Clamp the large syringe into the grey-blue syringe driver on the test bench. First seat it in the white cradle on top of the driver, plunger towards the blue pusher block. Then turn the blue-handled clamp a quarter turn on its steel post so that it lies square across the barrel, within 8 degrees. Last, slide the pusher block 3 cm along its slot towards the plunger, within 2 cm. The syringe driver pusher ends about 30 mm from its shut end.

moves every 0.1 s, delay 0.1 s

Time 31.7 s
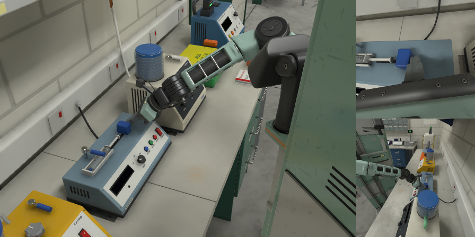C535 R457686503426567510514500599000e576609508

R494499485
R496499489
R498499493
hold
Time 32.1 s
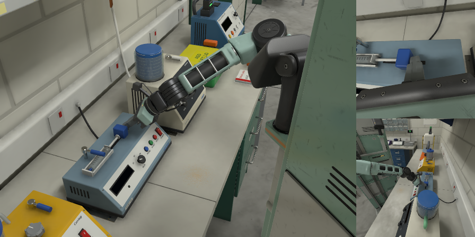C535 R455686498426567510514500599000e574610507

hold
hold
R502496503
R504491506
R508479507
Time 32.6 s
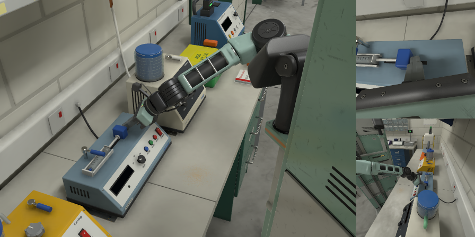C535 R455686497426567510514500599000e574610507

R512468503500500500540
R520460499500500500540
R529459497500500499540
R533464495500500499540
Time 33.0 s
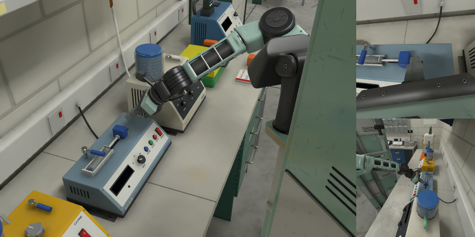C535 R460674499426567510514500599000e579599506

R532471495500500500540
R524481495500500500540
R515488496500500500530
R507494497
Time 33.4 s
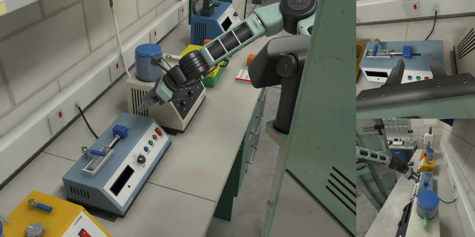C535 R472662498426567510514500599067e591586505

hold
hold
hold
hold
